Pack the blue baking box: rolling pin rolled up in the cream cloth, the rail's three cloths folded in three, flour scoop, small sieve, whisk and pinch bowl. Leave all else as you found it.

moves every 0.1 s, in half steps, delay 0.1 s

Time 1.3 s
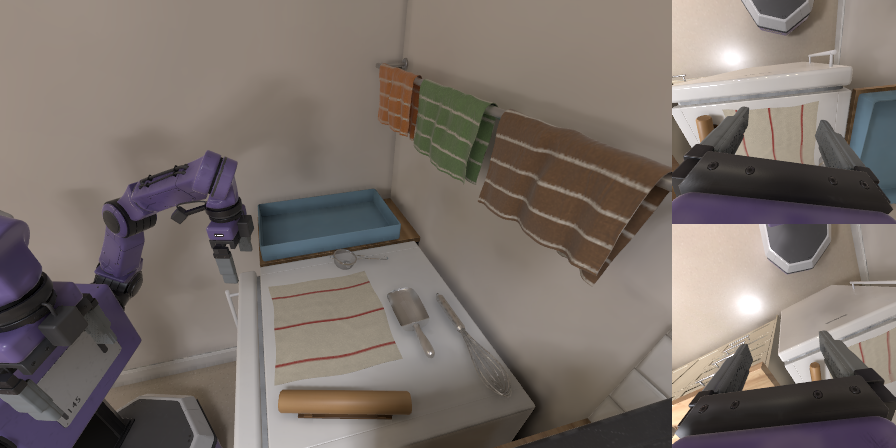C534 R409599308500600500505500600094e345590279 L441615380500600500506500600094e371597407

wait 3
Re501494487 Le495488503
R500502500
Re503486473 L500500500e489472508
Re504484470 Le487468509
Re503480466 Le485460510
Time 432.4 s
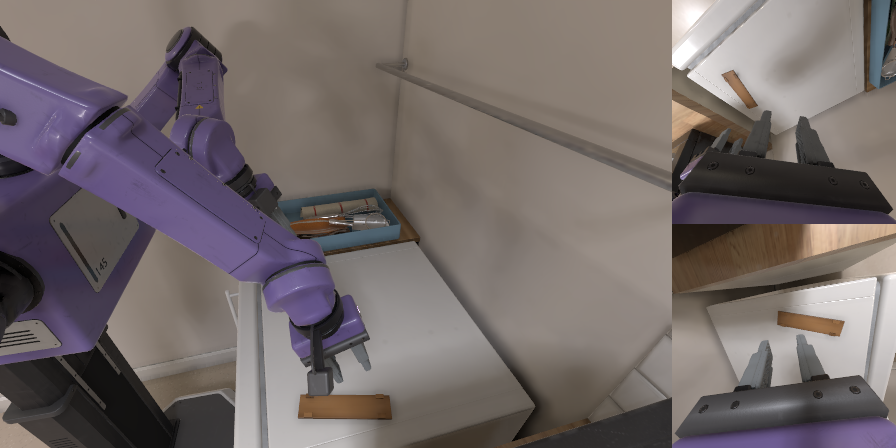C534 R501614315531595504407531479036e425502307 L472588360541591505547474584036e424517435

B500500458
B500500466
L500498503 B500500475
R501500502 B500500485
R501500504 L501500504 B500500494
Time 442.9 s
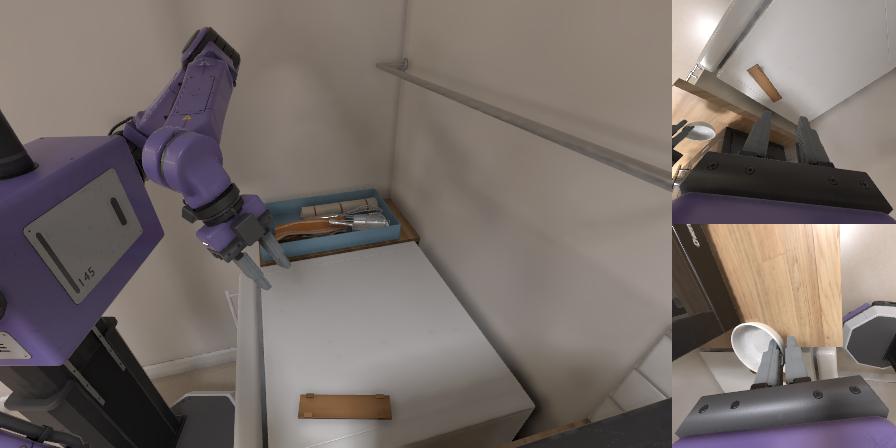C534 R473626271535593507408536481011e408504268 L471588343542591498560474576036e435517425

R524496593500472500500
R532496590500474500500e531504534
R533498585502474499500e532508531
R526498560e524506520
R514498534
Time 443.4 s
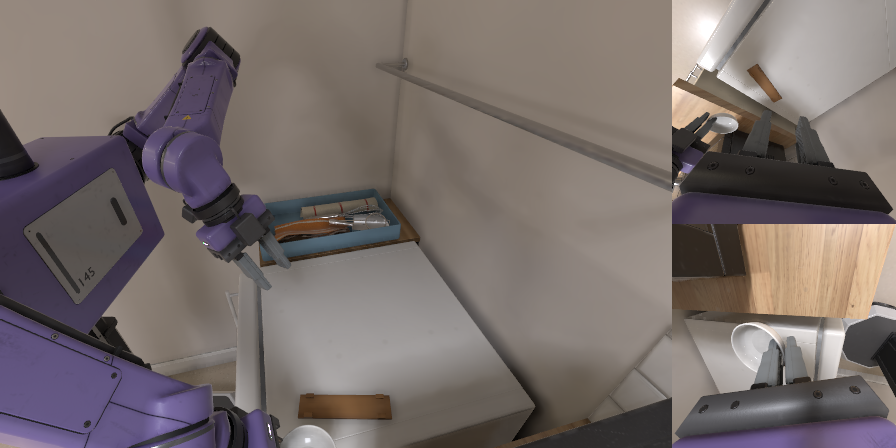C534 R478625289533593513413536465011e414504275 L471588343542591498560474576036e435517425

R505498514
R501498504500498500500
hold
R500500500
hold
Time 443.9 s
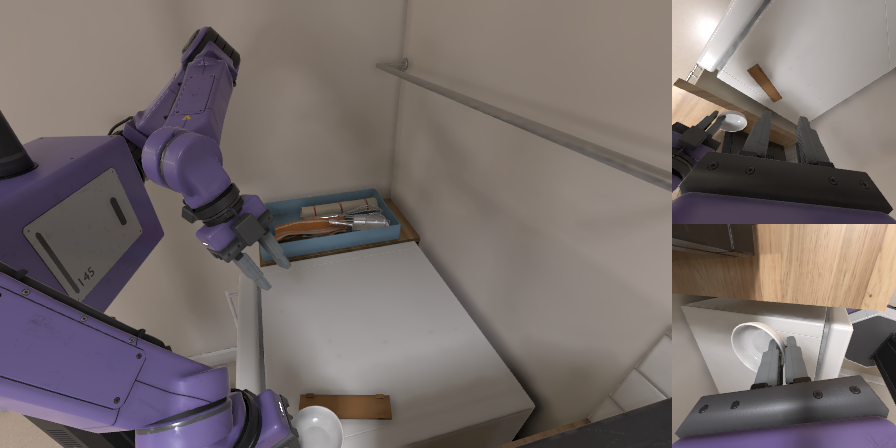C534 R480625294533593515415536461011e416504276 L471588343542591498560474576036e435517425

B500500504
B500500512
B500500523
R500498503 L500500503 B500500532
R501498504 B500500541
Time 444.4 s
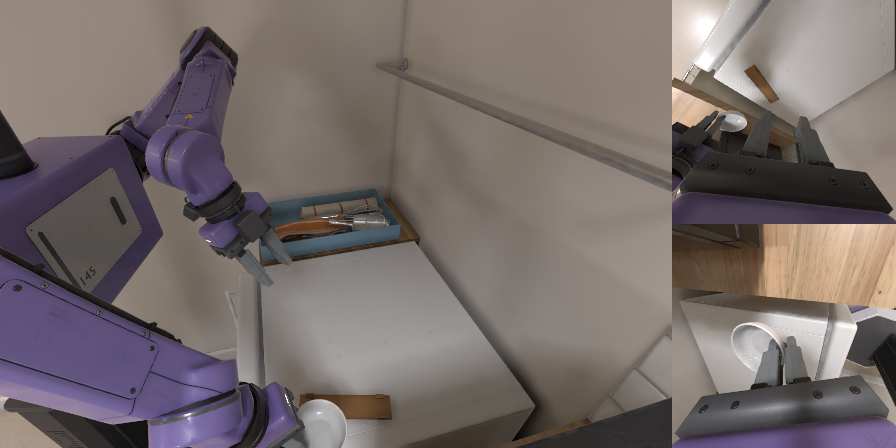C534 R482625297532593516417536458011e418504278 L472588346542591499557474578036e433517427

R501498504 L501500504 B500500548
B500500555
B500500562
R500498503 B500500568
B500500573
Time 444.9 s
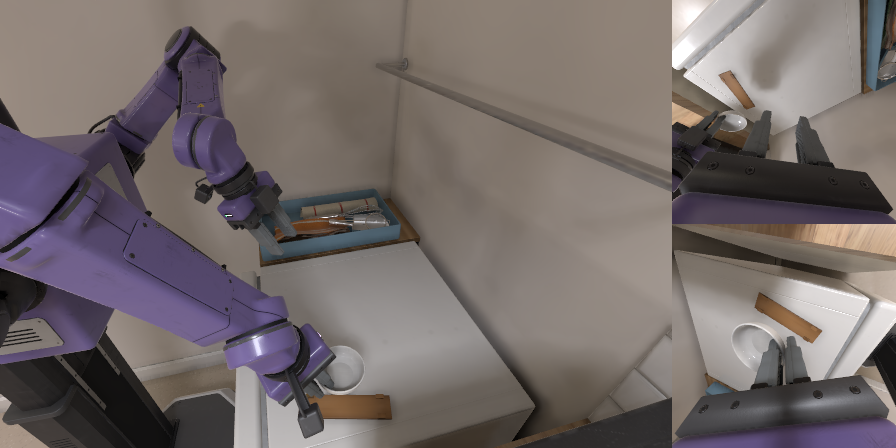C534 R491625321528593522426536443011e432504290 L472588367541591507542474587036e419517439

L498500504 B500500576
B500500580
B500500582
R500500500 B500500583
B500500582
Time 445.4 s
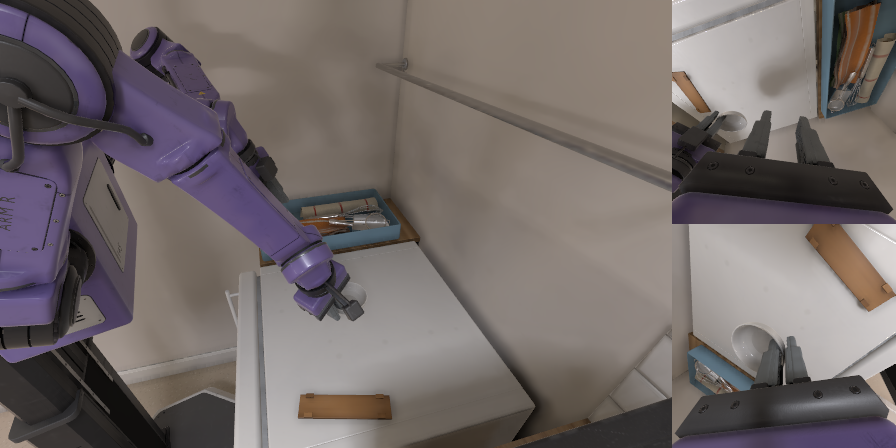C534 R496625360521593529445536424011e448504313 L464588398537591518515475596036e393517452

B500500582
B500500580
B500500576
B500500571
R499498498 B500500567
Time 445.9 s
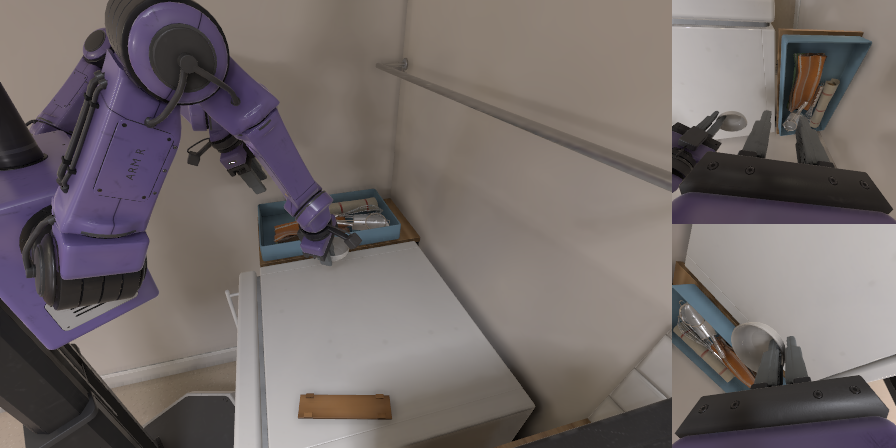C534 R489625399512593534470536411011e458504340 L447588427530591528486475596036e363517457

B500500561
B500500554
L502498499 B500500546
R500500497 B500500538
B500500529
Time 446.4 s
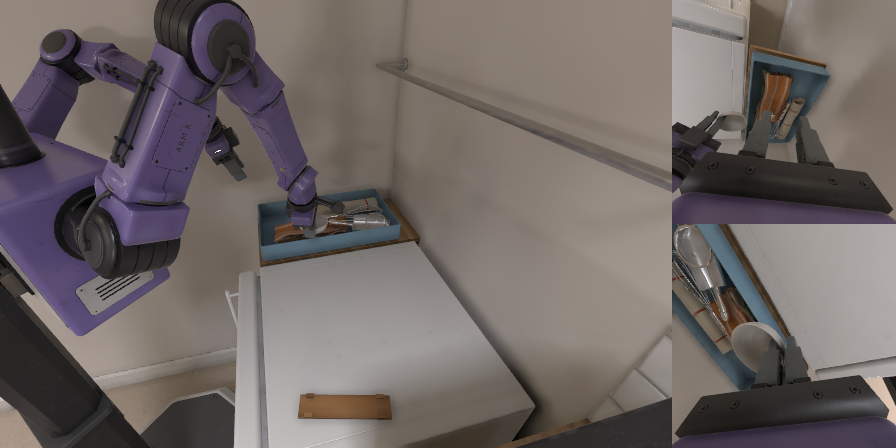C534 R477625426504593535490536407011e459504361 L430588444523591534466475590036e342517455

B500500520
L502500496 B500500511
R502498496
hold
hold
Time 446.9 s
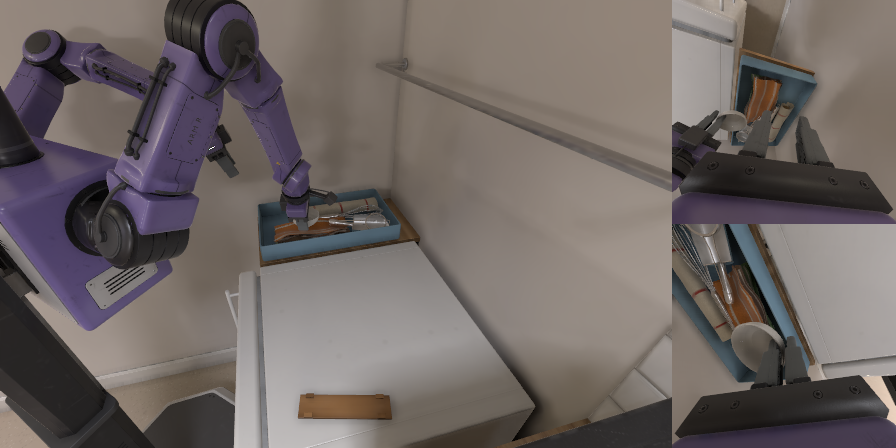C534 R472625433502593536496536407011e459504368 L425588448521591536460475588036e336517453

hold
hold
hold
R491500526500486500500
R485500552500470500500
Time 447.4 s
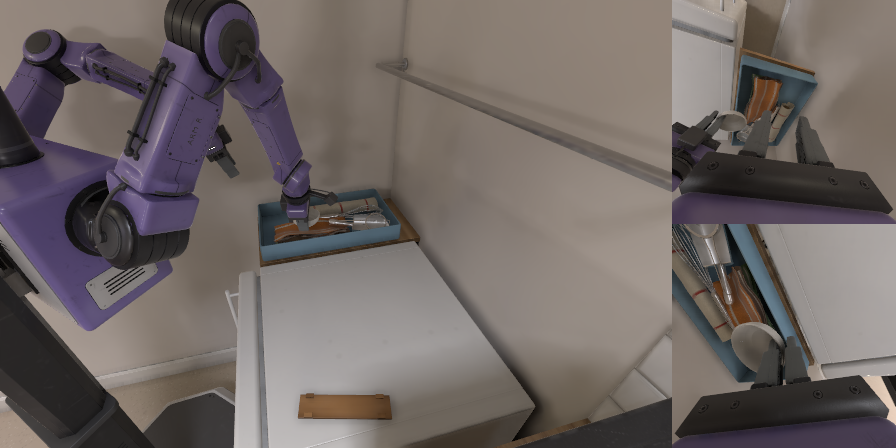C534 R472625432502593536496536407011e459504367 L425588447521591536460475588036e336517453

R479500574500458500500
R477502582500452500500
R477502582503452500500
R476502581503452500500
R477502578503452500500
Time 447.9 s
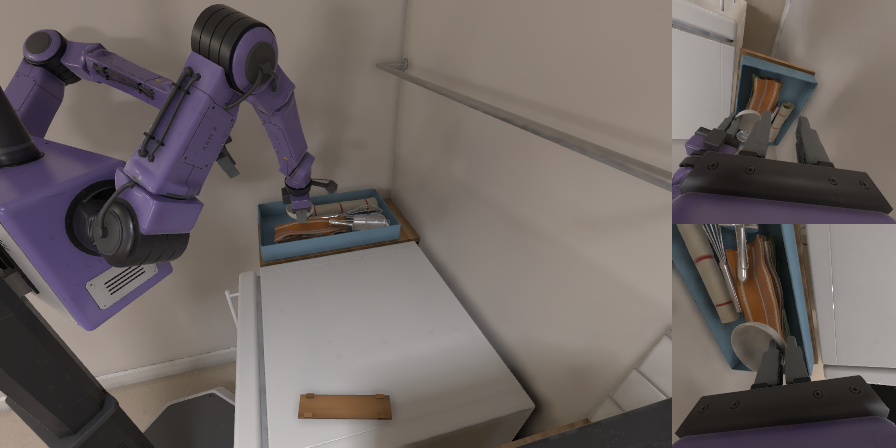C534 R469626445493594534520535409011e465510372 L425588447521591536460474588036e336517453

R475502576501452502500
R475506576500452500500
R473508576501454502500
R468512576503456500500
R465514576503456500500
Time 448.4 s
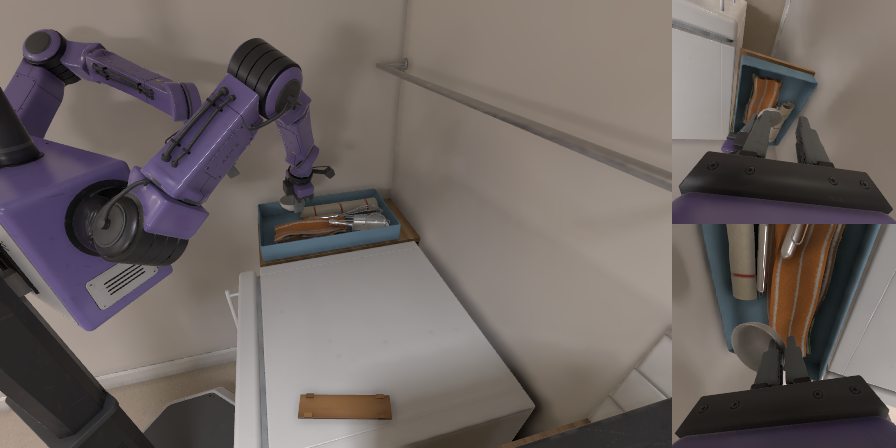C534 R464627461481594530549535420011e471521380 L425588447521591536460474588036e336517453

R463516573502456499500
R462518568500456500500
R467520560501456502500
R471522552501458502500
R478524542503464500500
